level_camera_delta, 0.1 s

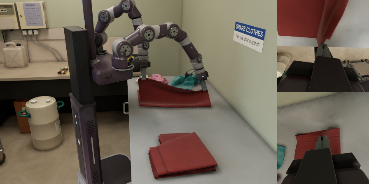R 439 627 1555, 32 95 0, 5 -2 -100, 5. L 26 560 1595, -1 98 -20, 3 -20 -98, 4. Base. Camera 1534, -1 38 92, 100 2 0

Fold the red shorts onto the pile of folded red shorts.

R499510513500501499499 L498519521494500500496
